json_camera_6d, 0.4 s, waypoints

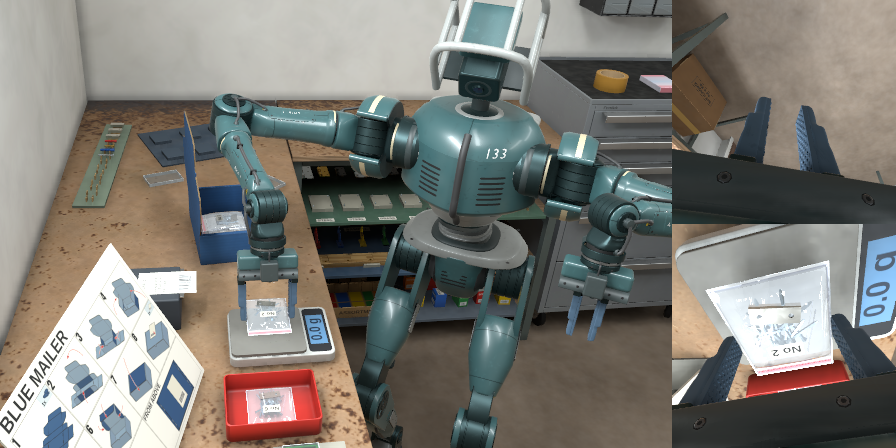R -132 169 1379, -2 96 27, 98 -3 19, 81. L 420 181 1228, -14 94 32, 92 24 -30, 24. Base. Camera 913, 6 -87 -50
{"right": {"position": [-0.132, 0.169, 1.379], "rotation": [-0.190, -0.267, 0.945, 0.981, -0.028, 0.190], "gripper": 0.081}, "left": {"position": [0.420, 0.181, 1.228], "rotation": [0.355, -0.254, 0.899, 0.924, 0.238, -0.298], "gripper": 0.024}, "base": [0.000, 0.000, 0.000]}

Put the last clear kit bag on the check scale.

{"right": {"position": [-0.134, 0.194, 1.395], "rotation": [-0.190, -0.264, 0.945, 0.981, -0.028, 0.189], "gripper": 0.077}, "left": {"position": [0.420, 0.181, 1.229], "rotation": [0.355, -0.255, 0.899, 0.924, 0.238, -0.298], "gripper": 0.024}, "base": [0.000, 0.000, 0.000]}
